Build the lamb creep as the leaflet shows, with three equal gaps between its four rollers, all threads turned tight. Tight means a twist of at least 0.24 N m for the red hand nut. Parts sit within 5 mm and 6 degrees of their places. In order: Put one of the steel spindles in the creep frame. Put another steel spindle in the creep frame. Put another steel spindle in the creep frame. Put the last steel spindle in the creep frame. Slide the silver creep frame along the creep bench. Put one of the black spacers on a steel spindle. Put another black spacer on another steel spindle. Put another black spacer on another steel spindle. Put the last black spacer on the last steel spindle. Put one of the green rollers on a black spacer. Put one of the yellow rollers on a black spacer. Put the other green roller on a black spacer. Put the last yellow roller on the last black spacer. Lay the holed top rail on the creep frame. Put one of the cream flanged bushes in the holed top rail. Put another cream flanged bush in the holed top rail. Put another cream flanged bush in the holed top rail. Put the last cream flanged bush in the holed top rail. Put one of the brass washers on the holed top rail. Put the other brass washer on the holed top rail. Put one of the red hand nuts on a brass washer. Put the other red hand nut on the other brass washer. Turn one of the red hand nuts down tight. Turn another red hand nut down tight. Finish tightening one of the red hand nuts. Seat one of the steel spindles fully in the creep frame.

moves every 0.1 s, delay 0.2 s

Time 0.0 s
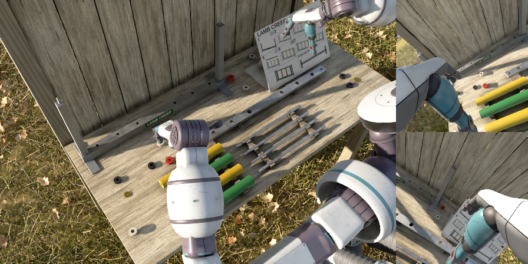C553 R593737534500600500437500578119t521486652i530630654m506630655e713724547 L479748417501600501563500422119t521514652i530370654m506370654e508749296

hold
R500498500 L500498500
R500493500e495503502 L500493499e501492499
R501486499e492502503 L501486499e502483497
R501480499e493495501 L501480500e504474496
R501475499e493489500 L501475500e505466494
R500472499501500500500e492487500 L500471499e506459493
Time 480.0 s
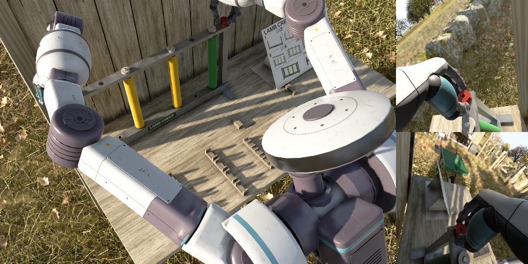C553 R522730565500600501600500504023t520531653i534577655m509572654e580674488 L376728461500600500566500575030t522467653i533415654m509420654e426670372

L499500501501551500500t500497500
L499500502501555500500t500499500i500501500m500502499
L499501503501555499500t501494498i500504499m500506498
L500500503501555499500t501489497i500506498m499508497e481510445
L501500503501555499500t502488497i500506499m500508497
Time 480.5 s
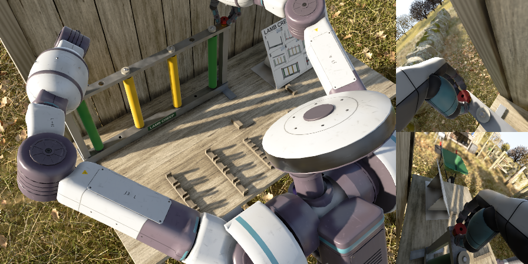C553 R522730565500600501600500504024t521531653i534578655m509572654e579674488 L376729461500600499599500487027t521466653i533416654m509420654e415668346

L501500504502551499500e487516460
L501500504502546499500
L502500504502542499500i499503499
L502500504501539499500
L503499504501538499500e496516495
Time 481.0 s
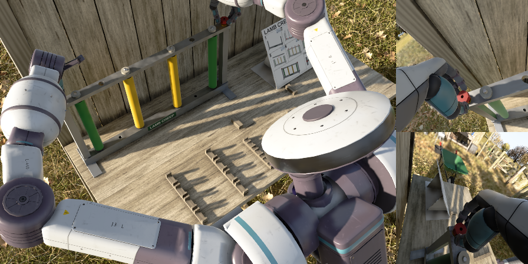C553 R522730565500600501600500504024t521531653i534578655m509572654e579674488 L376729462499600500561500421026t520466653i534418654m509421654e409676327

Re498496499 L503499505501538499500e497522504
L504499505500538499500e495535513
Re499498499 L504499505500539499500e496544523
L504500504500541498500e500544534
L504500503499544498500e506531544
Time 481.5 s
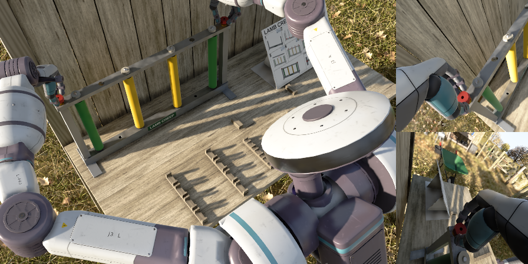C553 R522730565500600501600500504024t521531653i534578655m509573654e579674488 L376728462498600501490501400027t521468653i533419653m509422654e406691330

L505501503499547499500t503485496i500501500m500505498e511514555
L505501503499548499500e518502563
L506500503498547499500e525493572
L506500503498532499500e521491554
hold
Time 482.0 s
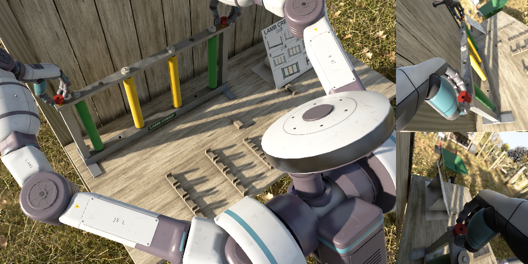C553 R522730565500600501600500504024t521531653i534578655m509573654e579673488 L376728462499600503426501433026t523467653i533418654m509422654e412698356

Lt500485497m500503499
hold
Rt506529491i497481493m499489495 Lt500488498m500502499
Rt502511498i499493498m500496499 L505500501t500495499i500501500m500501500
R500500502500499500500t500499500i500501500m500501500 L504501500t501500500i500499500m500500499
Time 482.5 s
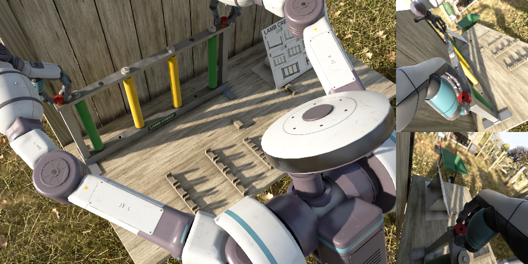C553 R522730565500600501600500504024t521531653i534578655m508573654e579673488 L376728463499600502418500442027t522469653i533419654m509423654e415697362

R499500502500498500500 L503501500499498499500t501500500m500499500
R499500502500497501500i500501500 L502501500499496499500t501500500i500498500
R499500502500491501500t501500500m500501500 L501501499499491499500i500498500m500498500
R499500502500484500500t501497500i499502500m500502500 L501501499499483500500t501501499i500497500m500497500
R499500501500480500500t501494500i499507499m501507499 L500501499499469500500t501502499i500497500m500496500
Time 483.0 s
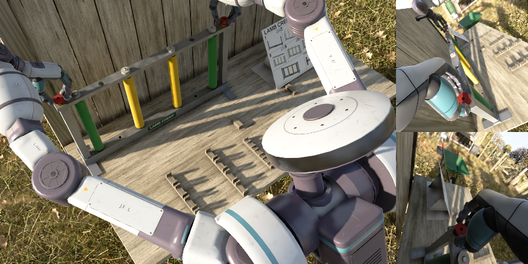C553 R522730565500600501599500514028t520529653i534580655m508576655e581673488 L377728463499600501424500435032t521472653i533417654m509422653e413698360

R500500500500480500500t501493500i499511499m501515499 L500500499500457499500t502502499i500498500e482501440
R500500500500481501500t500498500i500508499m501515499 L501501498501454499500i500500501e485494439
R501499500500482501500t500501500i500503500m500509500 L502500498501455499500t500500501i500499500m500496500
R501500500500483501500t500504500i500499500m500501500 L502501499501457499500t499499501i500498501m500494501
R501501501500483500500m500497500e519493500 L502501501501458500500i500498500m500494500e496488471
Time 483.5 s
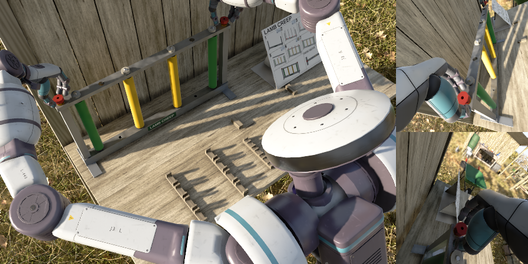C553 R521730565500600501590500543046t521524653i533590654m509592654e591668489 L377728462499600500479500402038t523474653i533415654m509417654e407697335

R500501501500484500500 L501501501501459500500m500497500
R500499500500484501500 L501501500501459500500t499499500m500499500
R500499500500484501500 L501500500501459500500e503480498
R501500500500484501500 L501501500500458500500i500499501
R501500501500483500500 L501500500500456500500e505480516
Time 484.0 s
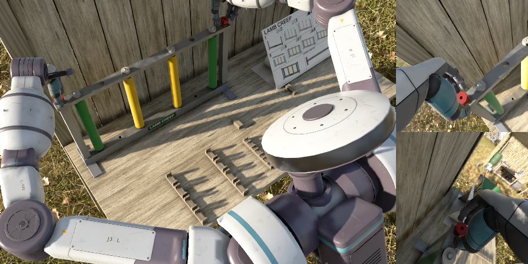C553 R521730565500600500573500568041t521527653i533589655m509589654e601666489 L377729462500600501550500413040t522473653i533413654m509412654e406690326

R500501501500482500500e522498499 L501503501499453500500i500499500
R499500500500480501500 L500501501499450500500
R500499500500480501500 L499500501499447501500e512486546
R501501500500479500500 L500500500498446501500
R501500500500479501500 L501499501498446501500e519491558
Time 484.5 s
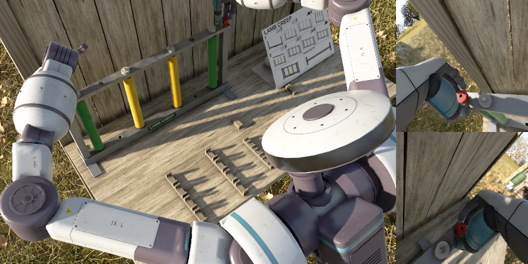C553 R521730565500600500547500588041t521527653i533589655m509589654e612665489 L377729462501600502598499479040t522472653i533412654m509412654e410682339

R501501501500480501500e524503499 L501501501498446500500
R500500501500480501500 L500501501498446501500e527490560
R500499500500479501500 L500500500498447500500e534478561
R500500499500480501500 L501500499498449500500e538477560
R502501500500487500500 L501497499498465501500e529486542
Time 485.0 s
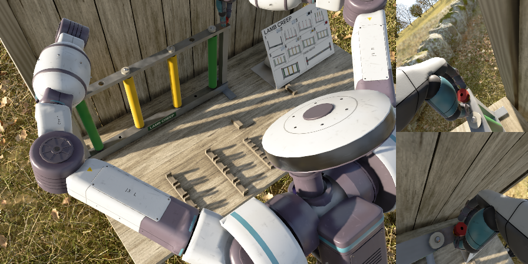C553 R521730566500600501507499600041t521527653i533589655m509589654e624666489 L377729462501600502568498574041t521472653i533411654m509412654e421676368

L501496500498485501500
hold
R498500498 Li500501500
hold
hold
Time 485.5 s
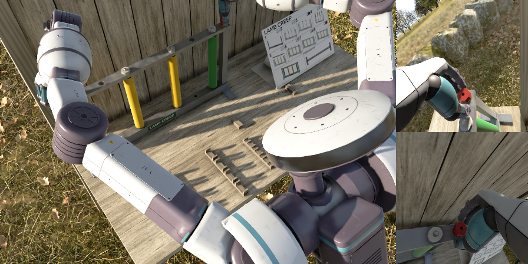C553 R521730565500600501499499600041t521527653i533589655m509589654e627667489 L377728462500600501550499587040t521472653i533411654m509412654e428673378

hold
R501501501 L499500500
hold
hold
hold
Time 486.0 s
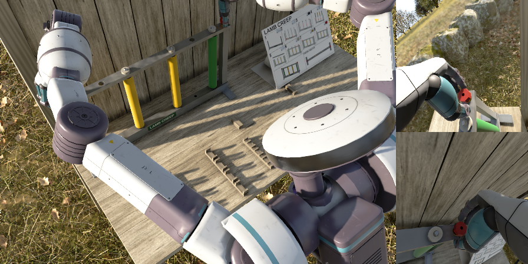C553 R522730566500600501499499600041t521527653i533589655m509589654e628668489 L377728462500600500550500587040t521472653i533412655m509412654e428673378

hold
R501500501t500502500i501497500m500498500
R500500502t500504500i501495500m500496500
R500500502t500504500
R500500502t500504500i500495500m500496500
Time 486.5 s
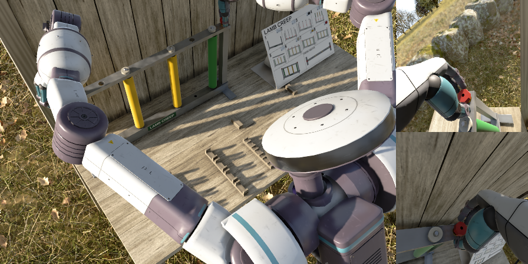C553 R522730566500600501499499600036t522530653i534585655m509586654e627668489 L377728462500600500550500587040t521472653i533412654m509412654e428673378

Rt500499500i500495500m500496500
R500500501i500495500m500496501
Ri500495500m500496501
Ri500495500m500495500
Ri500498500m500494500
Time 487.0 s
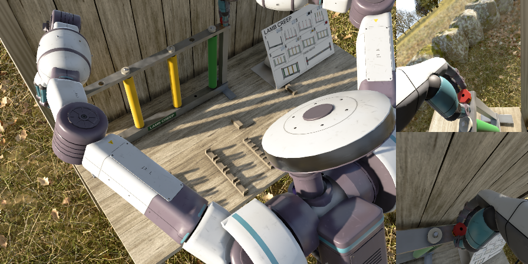C553 R522730567500600501499499600031t521528653i534579655m509581655e627668489 L377728462500600500550500587040t521472653i533412654m509412654e428673378

Ri499500500m500494500
Rm500495500
Rm500497500
Rt501515497i499492498m499494497
R499500499t502528493i498486496m499488494
Rt502528492i498486495
Rt503528492i498485495m499487494
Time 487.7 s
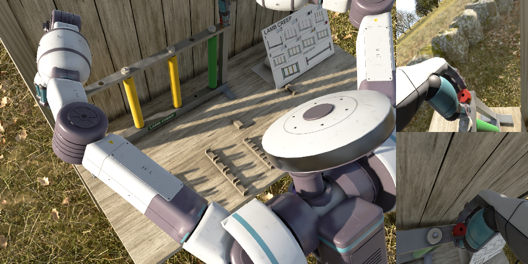C553 R522730567500600501499499600024t521531653i533577655m509574655e627668489 L377728462500600500550500587040t521472653i533412654m509412654e428673378

Rt504531490i498483494m499485493
hold
R499499500500501500500t504534489i498482494m498484492
R499499500500503500500t504537487i497480493m498482491
R499499500500507500500
R499499500500511500500t505537487
R499499499500513500500
R499499499500515500500e485493499
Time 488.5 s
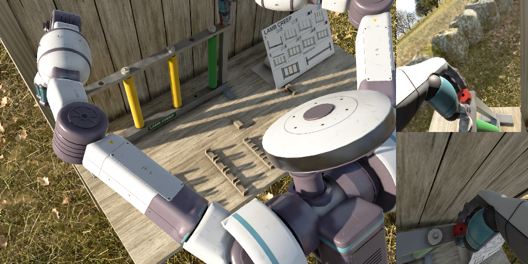C553 R522730567500600501509499600023t519531653i534576655m509574654e625667489 L377728462500600500550500587040t521472653i533412654m509412654e428673378

R499499500500515500500
R499499500500515500500
R499499500500515500500
R499499500500515500500
R499499500500515500500t507537487
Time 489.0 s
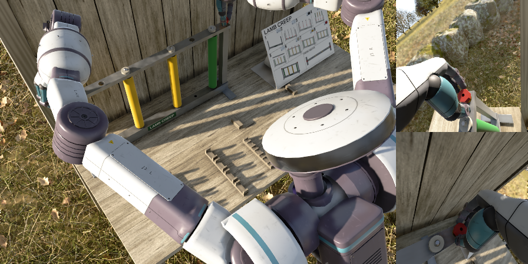C553 R522730566499600501534500594023t519531653i534576655m509574654e618666489 L377728462500600500550500587040t521472653i533412654m509412654e428673378

R499499500500514499500
R499499500500514499500e481496499
R499499500500515500500
R499499500500515500500
R499499501500515500500
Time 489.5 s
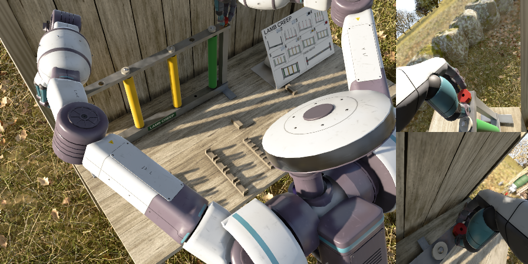C553 R522730566500600501554500584023t520531653i534576655m509574654e609665489 L377728462500600500550500587040t521472653i533412654m509412654e428673378

R499499501500515499500
R499499501500515500500
R499499501500512500500
hold
R499499501t508538487
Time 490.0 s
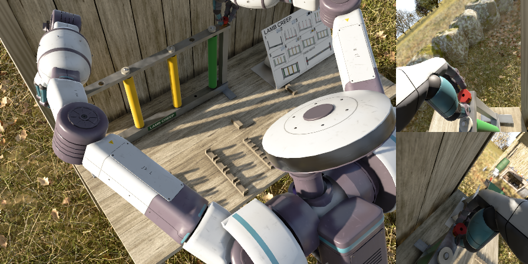C553 R522730566499600500575500566023t520531653i534576655m509574654e602666490 L377728462500600500550500587040t521472653i533412654m509412654e428673378

hold
hold
R499499501500502500500
R499499501500505500500e492498499
R499499501500509500500e487499499
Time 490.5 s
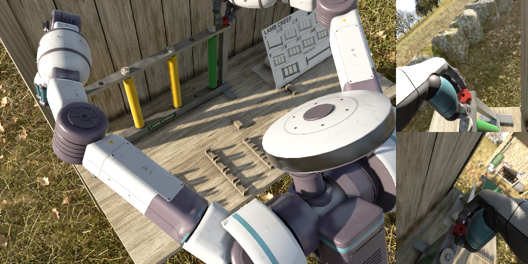C553 R522730566499600500576500565023t521531653i534576655m509574654e601667490 L377728462500600500550500587040t521472653i533412654m509412654e428673378

R499499501501513500500
R499499501501515500500
R499499502500515500500
R499499502500514500500
R499499502500515500500
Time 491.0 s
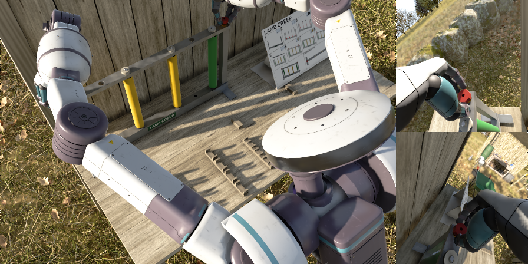C553 R522730566499600501587500549023t521531653i534576655m509574654e594668489 L377728462500600500550500587040t521472653i533412654m509412654e428673378

R499499501500515499500
R500499502500515499500e481504497
R500499502500515500500
R500499502500515500500
R500499502500515500500
